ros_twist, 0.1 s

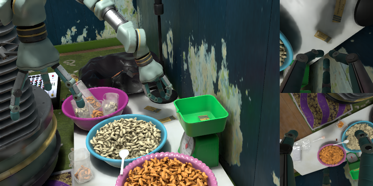R 444 84 428, 0 0 -100, 0 100 0, 142, tips 0 -82 147, 71 41 147, -71 41 147. L 358 561 206, 24 26 -93, -70 71 2, 15, tips 0 15 147, 13 -8 147, -13 -7 147. Camera 1097 -217 777, -66 60 -46, 70 71 -8

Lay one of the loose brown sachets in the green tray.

right_twist: {linear: {x: 0.000, y: 0.000, z: 0.000}, angular: {x: 0.00, y: 0.00, z: 0.00}}
right_gripper: {position: 0.142}
right_thumb: {thumb_x: 0.000, thumb_y: 0.000, thumb_z: 0.000}
right_index: {index_x: 0.000, index_y: 0.000, index_z: 0.000}
right_middle: {middle_x: 0.000, middle_y: 0.000, middle_z: 0.000}
left_twist: {linear: {x: -0.001, y: 0.006, z: -0.074}, angular: {x: 0.04, y: -0.07, z: -0.01}}
left_gripper: {position: 0.006}
left_thumb: {thumb_x: 0.000, thumb_y: -0.025, thumb_z: 0.000}
left_index: {index_x: -0.021, index_y: 0.010, index_z: 0.000}
left_middle: {middle_x: 0.021, middle_y: 0.010, middle_z: 0.000}
